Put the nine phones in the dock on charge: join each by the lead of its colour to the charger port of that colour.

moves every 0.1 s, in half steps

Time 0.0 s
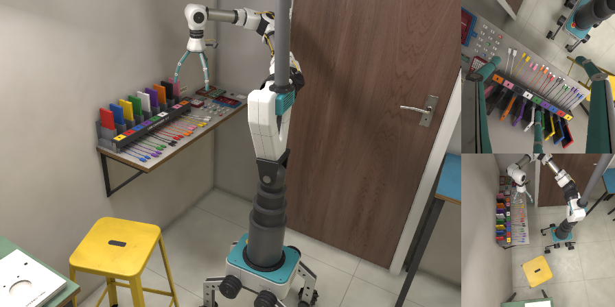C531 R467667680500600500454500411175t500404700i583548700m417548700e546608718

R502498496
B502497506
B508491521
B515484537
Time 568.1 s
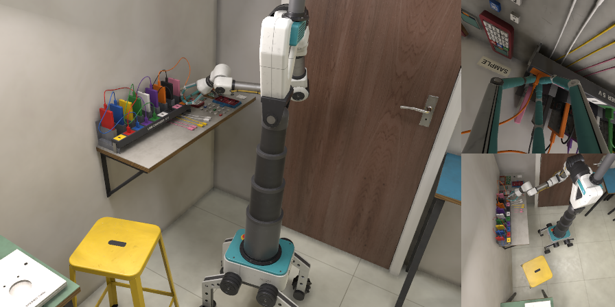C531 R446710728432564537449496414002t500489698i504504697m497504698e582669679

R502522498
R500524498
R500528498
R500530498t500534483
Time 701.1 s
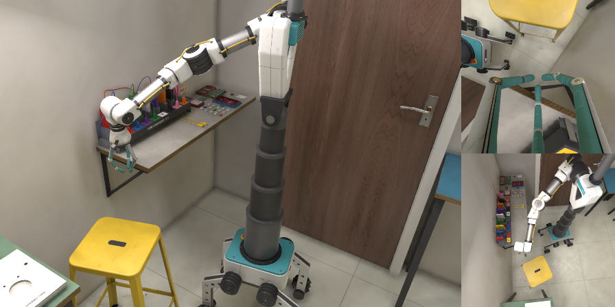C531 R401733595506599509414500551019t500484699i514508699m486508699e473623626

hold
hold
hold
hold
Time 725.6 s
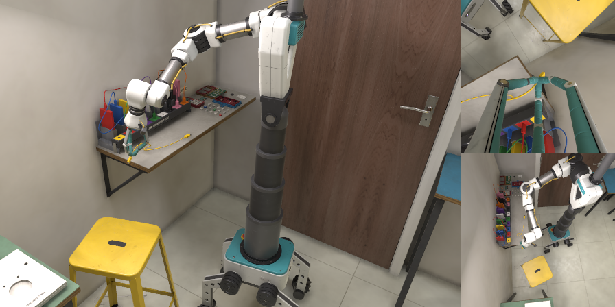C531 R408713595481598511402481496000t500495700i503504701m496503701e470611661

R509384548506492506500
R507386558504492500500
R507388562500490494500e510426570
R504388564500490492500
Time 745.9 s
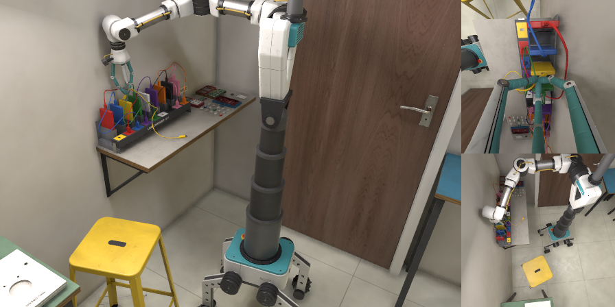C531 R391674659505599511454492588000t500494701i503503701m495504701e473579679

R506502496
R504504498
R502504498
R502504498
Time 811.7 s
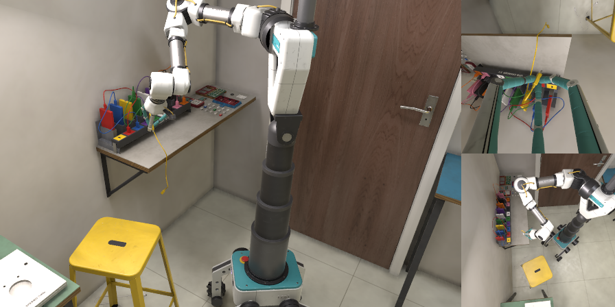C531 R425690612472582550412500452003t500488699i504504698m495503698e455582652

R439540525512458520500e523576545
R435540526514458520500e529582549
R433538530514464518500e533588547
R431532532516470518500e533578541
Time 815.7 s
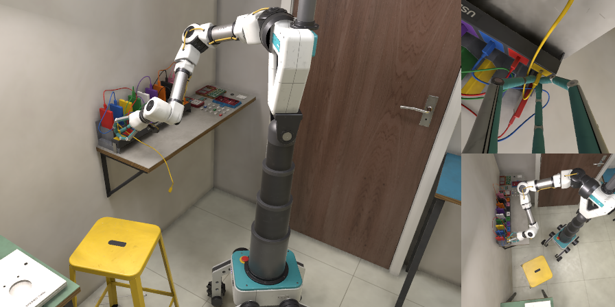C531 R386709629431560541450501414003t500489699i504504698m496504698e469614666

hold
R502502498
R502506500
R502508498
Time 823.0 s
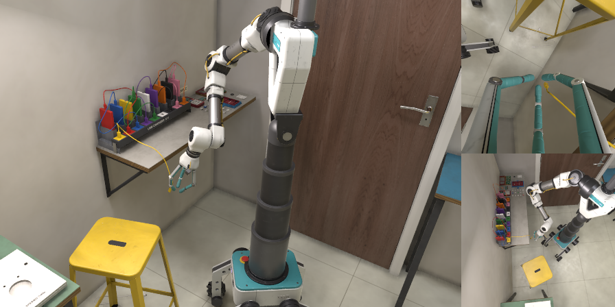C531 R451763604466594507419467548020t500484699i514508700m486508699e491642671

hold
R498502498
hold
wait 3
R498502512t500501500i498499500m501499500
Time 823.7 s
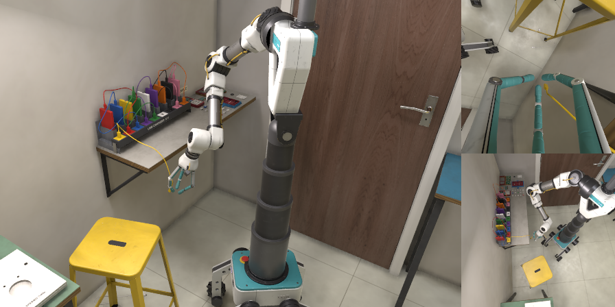C531 R451764604466594507418467547020t500484699i514508700m486508699e491642670

R495508526i499500500m500499500
R489510536
R485510534
R479506528
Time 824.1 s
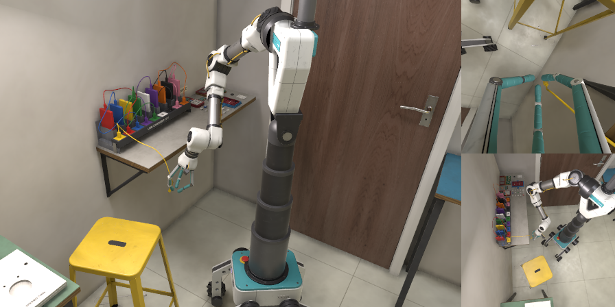C531 R449766609466594507418467547018t500485699i513508700m486507699e493641672

R475502521
R472498519e492486506
R474498513
R484498510
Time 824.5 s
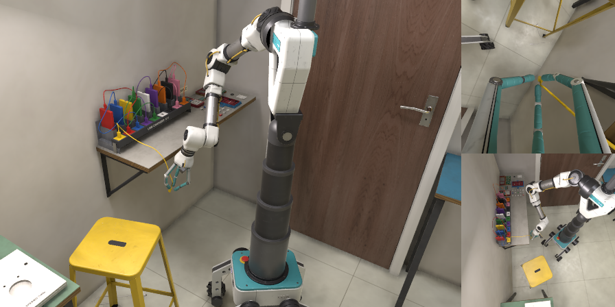C531 R444766613466594507418467547018t500485699i513508700m486507699e492639673

hold
hold
Rt500503500i497498500m502499500
Rt500505500i495497500m504498500
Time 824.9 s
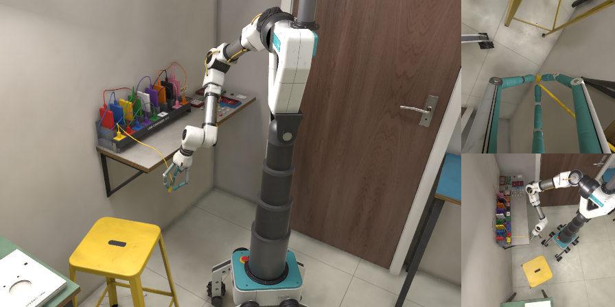C531 R444766614466594507418467547017t500485699i512507700m487507699e492639673

Rt500505500
Rt500505500i495497500m504498500
Rt500505500i495497500m504498500
Rt500505500i495497500m504498500
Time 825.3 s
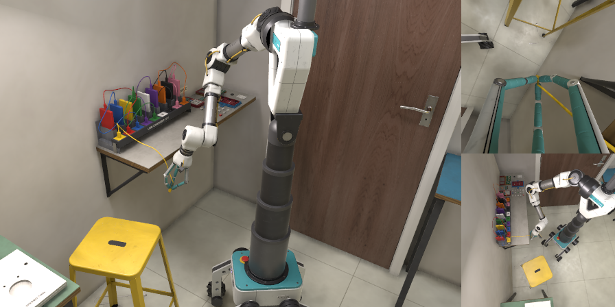C531 R444766614466594507418467547004t500492699i506504700m492505699e492639673

Rt500505500m504498500
Rt500504498i494496497m505497498
Rt500509497i488493495m511494496
Rt500510496i487492494m513493495
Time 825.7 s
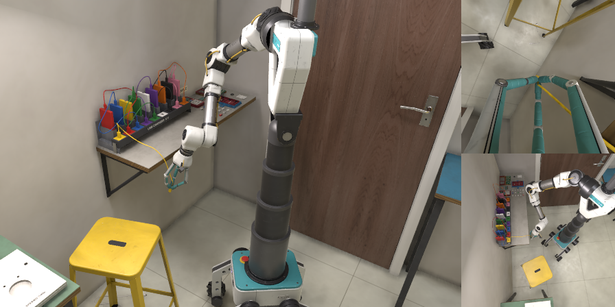C531 R444766614466594507418467547002t500493700i505503700m493504700e491639673

R502496498m512493495
R504486496
R508476494
R512468492
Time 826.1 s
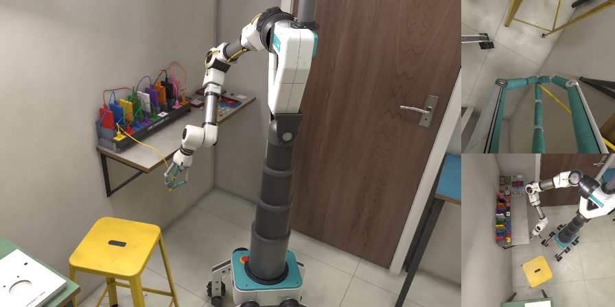C531 R444765613466594507418467547001t500494700i505503700m493505700e492639674

R512468492
R508476494
hold
hold
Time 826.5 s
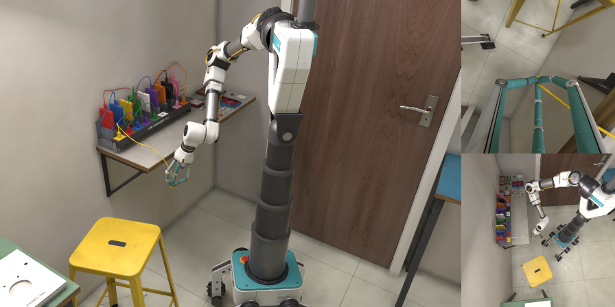C531 R445761613466594507418467547001t500494700i505503700m493505700e492637675

hold
R508478496502500498500t500511495i485491493m514492494
R514456494502500496500t500513496i484490493m515491494e494474514
R522428491504502492500t500513495m515491493e490462520
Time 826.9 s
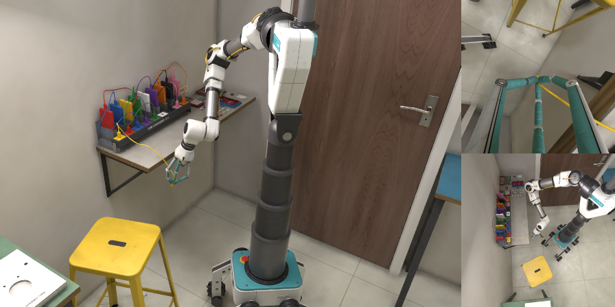C531 R446758612467594507418467547001t500493700i505503700m494505700e492636676

R526412491504502488500e487454524
R528400489506502486500e487452524
R528396491506500486500e489450524
R526394495506500484500e491450524
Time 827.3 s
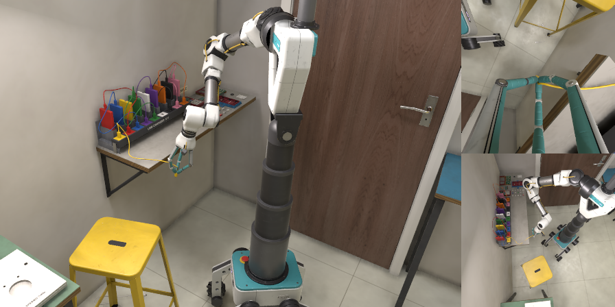C531 R451741611474596510416473547001t500494700i505503700m494505699e490628680

R522392501506500484500e491446524
R516384506506500482500e493440528
R510374512504498480500e495428530
R504368520505498478500e497422532
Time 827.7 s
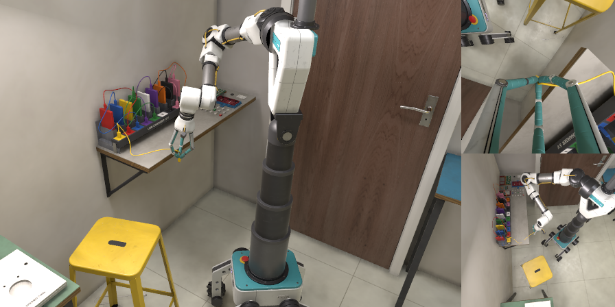C531 R454721613484598513413480546001t500494700i505503700m494505699e488619684

R497366524505498478500e501420532
R491368530504498480500e505422530
R483368534502498482500
R471374541502500486500
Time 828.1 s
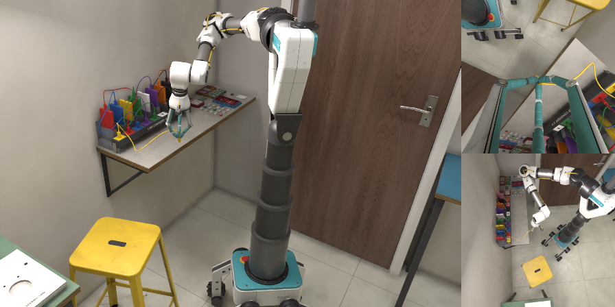C531 R453699618495599514411489545001t500494700i505503700m494505699e489606689

R459380547500502490500
R443392555498504496500
R433400558496506502500
R425408562496506506500
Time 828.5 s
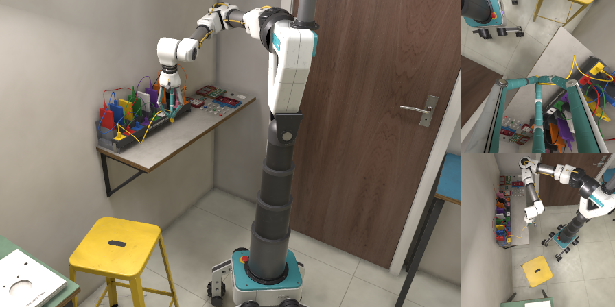C531 R443682627497599512412492547001t500494700i505503700m494505699e493596694

R421412562496508510500
R419414562496508510500
R419416562496508510500
R421418562496506510500
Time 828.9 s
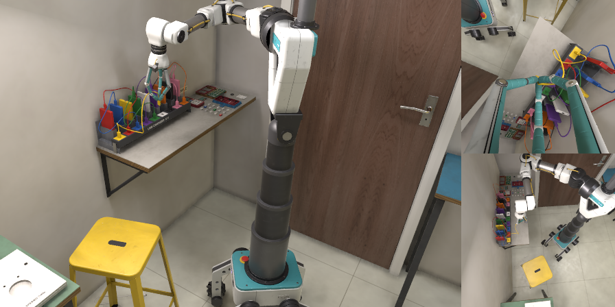C531 R429668638492599510415489551001t500494700i505503700m494505699e497591697

R427426556496506510500e512472508
R441436547496506508500e510476506
R455450535498504506500
R474470519
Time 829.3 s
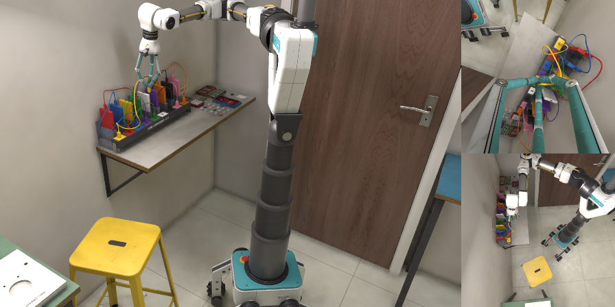C531 R418658646489599507417486554001t500494700i505503700m494505699e499587697

R488484508500502504500
hold
hold
R504498498500500500500
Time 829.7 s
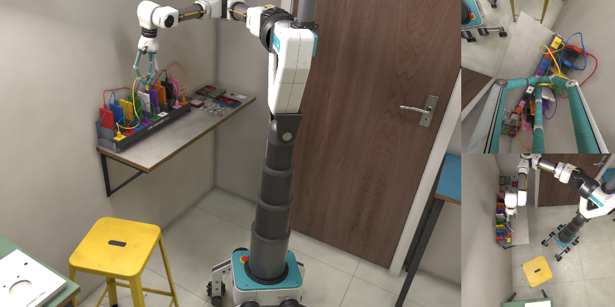C531 R417657647487599507417485554001t500494700i505503700m494505699e499586698

hold
hold
R486498508
R466498517498500498500
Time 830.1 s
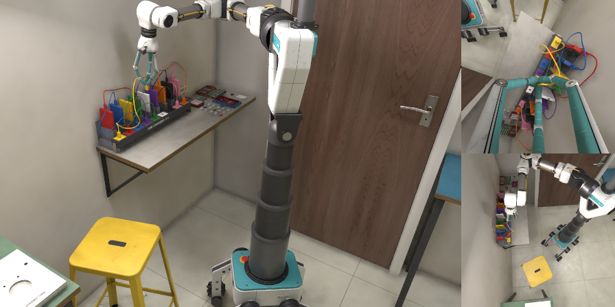C531 R416657648488599507417486554001t500494700i505503700m494505699e499586697

R441500531496500498500
R423500538494500496500
R415500544494500498500
R413500546494500498500
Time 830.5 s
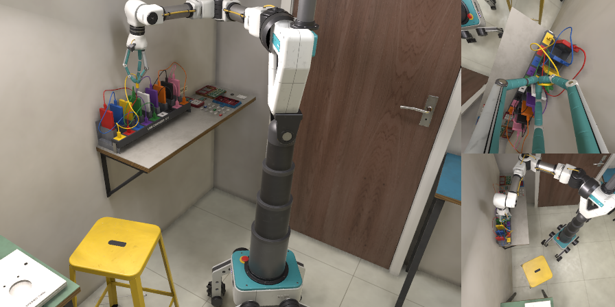C531 R403658655490599504417490555001t500494700i505503700m494505699e493587694

R417506544494500498500
R425514540
R441530531496500500500
R461542521
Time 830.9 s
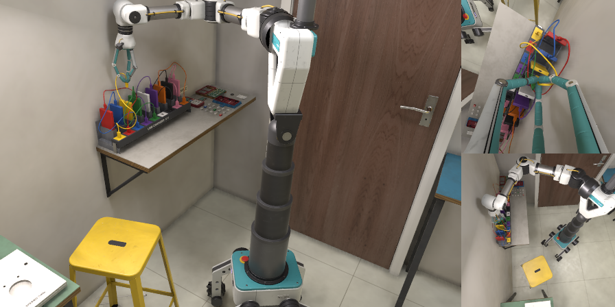C531 R392660661492600501417493555001t500494700i505503700m494505699e485588689

R480550512
R490546506
R496532500
R500516498e494502496
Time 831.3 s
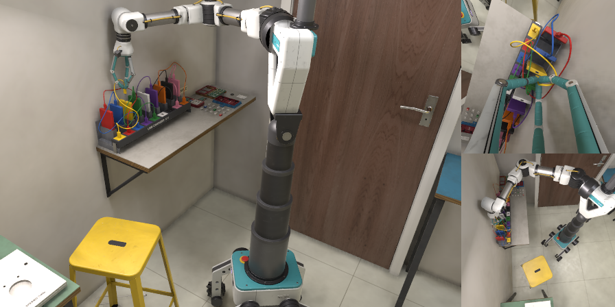C531 R388669663492600500417493555001t500494700i505503700m494505699e483591687

hold
hold
hold
hold
R502506498498500498500
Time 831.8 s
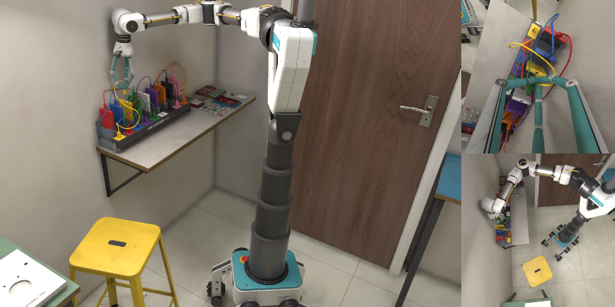C531 R388669662491600500417493555001t500494700i505503700m494505699e483590687

R502516496498500496500
R502524494498500496500
R502524494
R502516496
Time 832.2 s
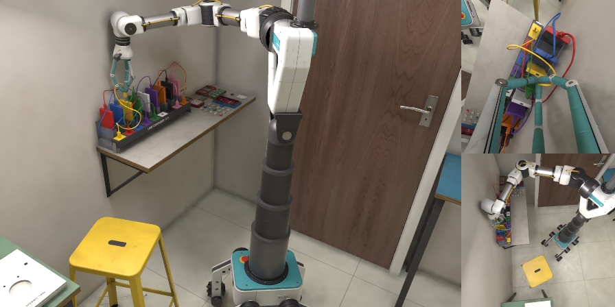C531 R388672662493600499417495555001t500494700i505503700m494505699e482592686

hold
hold
hold
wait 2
R502500498500504500500t500514495i482489492m515490493
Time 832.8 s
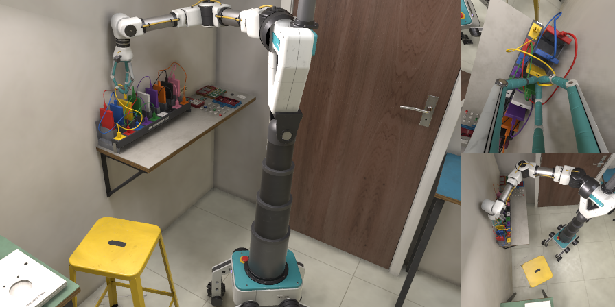C531 R388674662494600499417495555001t500494700i505503700m494505699e482592686

R500504498500506498500m516489493
R500506498500506498500
R502506498
R502506498
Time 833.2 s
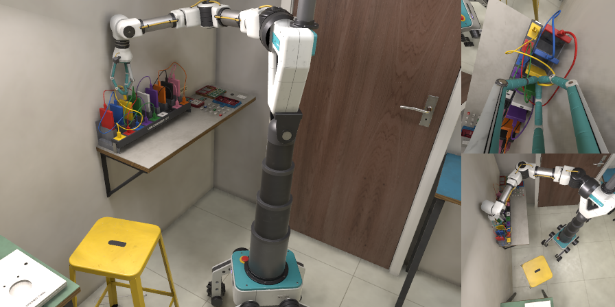C531 R388675662495600499418496557000t500494700i505503700m494505699e481593685

R504504498502502502500
R502504498508500504500
R502504498512498506500
R496502500510490506500
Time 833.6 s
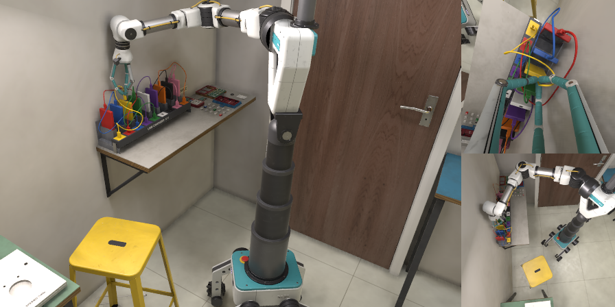C531 R387676662492600503418492557000t500494700i505503700m494505699e481593686

R494502504506484504500
R496502504502490502500
R504502500502502500500
R514502494502518500500
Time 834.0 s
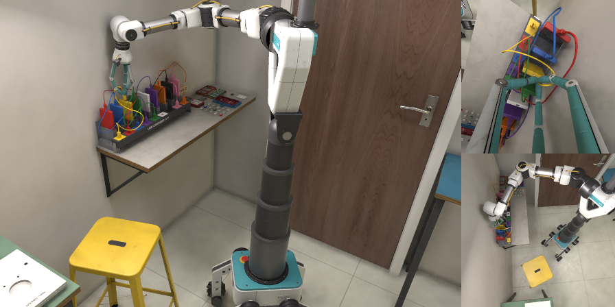C531 R387676662491599504416490554000t500494700i505503700m494505700e481593686

R520502488502528500500
R516502492500520500500
R508504496500506500500
R500504502500494500500
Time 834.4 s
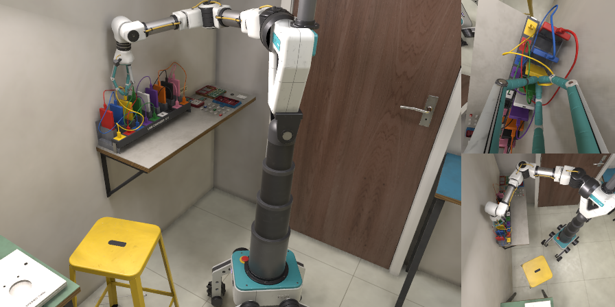C531 R388676662491599506422489561000t500494700i505503700m495505700e482593686

R496504504500488498500
hold
hold
hold
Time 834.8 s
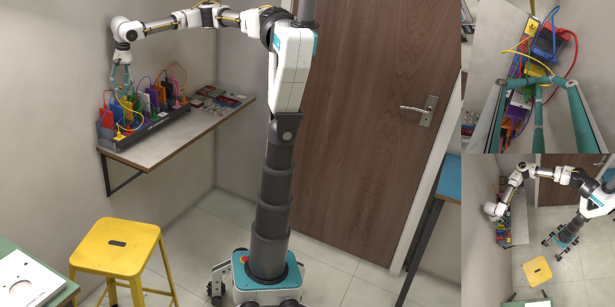C531 R387676662491600505419490558000t500494700i505503700m495505700e482593686

hold
R504506500
R504510500
R504514500
R504516500
